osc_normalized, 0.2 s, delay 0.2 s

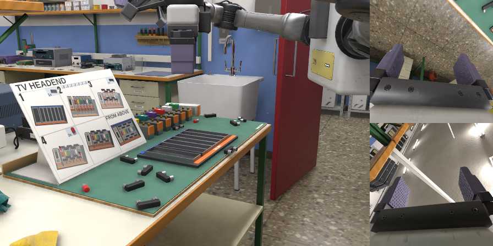R 656 -78 526, 61 79 12, -75 52 41, 94. L 455 391 352, 0 0 -100, 0 -100 0, 94. Base. Camera 409 1081 417, 6 -97 -25, -100 -7 -1

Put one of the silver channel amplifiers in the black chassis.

[-0.057, -0.291, -0.227, 0.268, 0.479, -0.285, -1.00, 0.000, 0.000, 0.000, 0.000, 0.000, 0.000, -1.00, 0.000, 0.000, 0.000]
